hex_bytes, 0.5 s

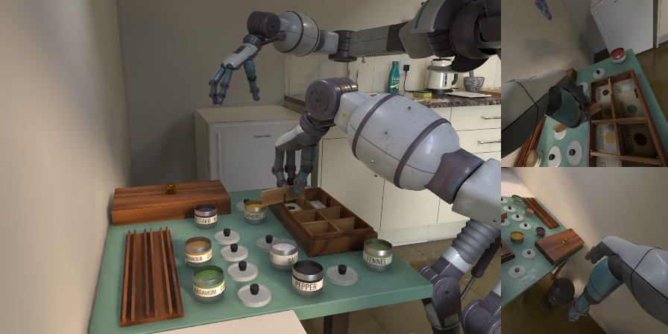R -41 143 1304, 0 100 0, -83 -1 -56, 119, tips 21 -14 152, 30 130 154, 6 130 155. L 100 315 923, -5 100 -2, 60 1 -80, 1, tips 21 -48 153, 33 -69 155, 8 -68 154. Base. Camera 1196, 0 28 96, 100 1 0

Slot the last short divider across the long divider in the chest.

800800800800800800000800800800800800800800800800C8073C8028217D8C29FFF800800800800800800800800800800800800
